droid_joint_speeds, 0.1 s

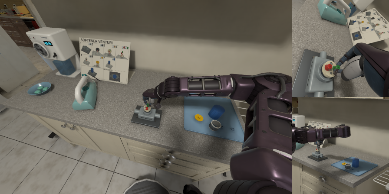R joints 96 55 -106 122 60 -46 43, 475 -106 103, 5 3 -100, 80 60 6, 1, tips 13 29 104, 14 49 105, 5 38 53, -9 36 47, -18 35 43. Torso joints 714. Base. Camera 130 -20 526, 68 -15 -72, -21 -98 0

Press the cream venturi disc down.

[-0.01, 0.00, 0.00, 0.02, -0.03, -0.01, 0.02, 1.00, 0.000, 0.000, 0.000, 0.000, 0.000, 0.000, 0.000, 0.000, 0.000, 0.000, 0.000, 0.000, 0.000, 0.000, 0.000, 0.000, 0.000, 0.000, 0.00]
